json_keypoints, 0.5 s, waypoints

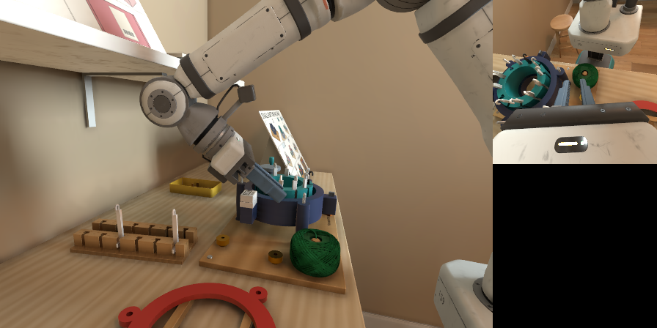R 468 68 920, -68 -35 -64, -41 91 -7, 20. Base. Camera 362 482 1060, 36 -91 -22, -93 -37 3
{"arm": {"points": [549.5, 111.1, 997.4, 476.2, 50.4, 921.7, 460.0, 86.5, 918.8]}, "base": [0.0, 0.0, 0.000]}

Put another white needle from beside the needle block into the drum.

{"arm": {"points": [635.7, 37.9, 966.0, 548.0, 74.4, 889.9, 572.7, 106.6, 887.8]}, "base": [-0.4, 0.0, 0.000]}
